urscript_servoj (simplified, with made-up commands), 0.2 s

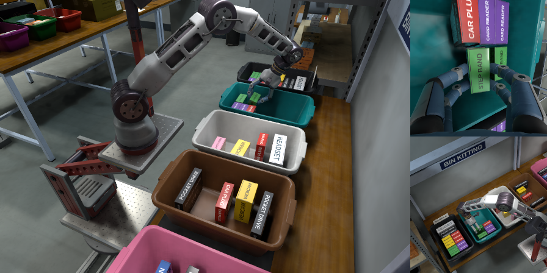R joints -44 47 76 12 83 -139, 636 432 112, -44 -15 -88, -90 5 44, 32, tips 18 -24 146, 18 24 146, -18 24 146, -18 -24 146. Torso joints 448. Base. Camera 836 -613 731, -31 70 -64, 92 40 0
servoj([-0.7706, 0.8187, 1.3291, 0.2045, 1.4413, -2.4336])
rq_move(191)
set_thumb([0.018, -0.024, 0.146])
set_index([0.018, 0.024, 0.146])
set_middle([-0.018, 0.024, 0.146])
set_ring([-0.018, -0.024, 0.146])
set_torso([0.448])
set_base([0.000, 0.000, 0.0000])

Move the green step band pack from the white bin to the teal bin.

servoj([-0.7738, 0.8287, 1.3498, 0.2065, 1.4087, -2.4370])
rq_move(221)
set_thumb([0.018, -0.016, 0.144])
set_index([0.018, 0.011, 0.143])
set_middle([-0.018, 0.012, 0.143])
set_ring([-0.018, -0.012, 0.143])
